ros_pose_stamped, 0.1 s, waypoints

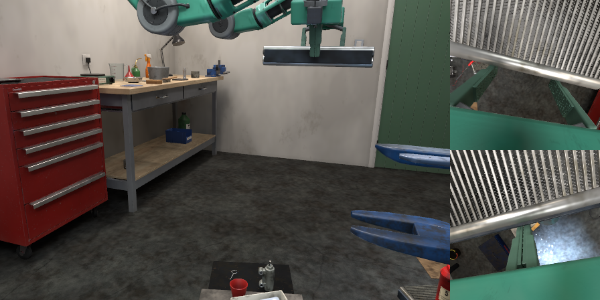R 352 -124 827, 1 31 -95, 100 -1 1, 0. L 351 127 841, 0 -30 -96, -100 0 0, 104. Base. Camera 433 -1054 830, -31 92 -26, 95 32 1
right_pose: {position: {x: 0.3524, y: -0.1242, z: 0.8275}, orientation: {x: -0.702, y: -0.696, z: -0.112, w: 0.106}}
right_gripper: {position: 0.0000}
left_pose: {position: {x: 0.3505, y: 0.1272, z: 0.8409}, orientation: {x: 0.700, y: -0.698, z: 0.106, w: 0.106}}
left_gripper: {position: 0.1038}
base: {forward: 0.0000, left: 0.0000, turn_left: 0.000}

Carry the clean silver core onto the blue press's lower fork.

right_pose: {position: {x: 0.3512, y: -0.1103, z: 0.8309}, orientation: {x: -0.697, y: -0.696, z: -0.121, w: 0.123}}
left_pose: {position: {x: 0.3501, y: 0.1164, z: 0.8450}, orientation: {x: 0.698, y: -0.695, z: 0.123, w: 0.122}}
left_gripper: {position: 0.1040}
base: {forward: 0.0035, left: -0.0072, turn_left: -0.021}
